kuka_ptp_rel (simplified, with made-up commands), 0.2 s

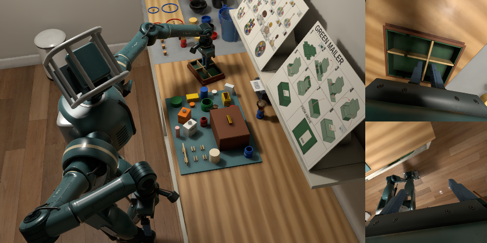R joints 35 113 -11 129 -59 97 -148, 259 -372 1119, 0 0 -100, 0 -100 0, 110. L joints 95 71 -117 50 -74 74 5, 431 650 892, 1 0 -100, -48 88 -1, 21. Torso joints 399. Base. Camera 430 -1031 2242, -6 68 -73, 100 4 -4

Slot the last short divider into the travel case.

R: PTP_REL {A1 -0.07, A2 -0.01, A3 0.07, A4 -0.01, A5 0.00, A6 0.01, A7 0.02}
L: PTP_REL {A1 4.88, A2 1.81, A3 0.84, A4 3.18, A5 -3.48, A6 4.26, A7 1.52}
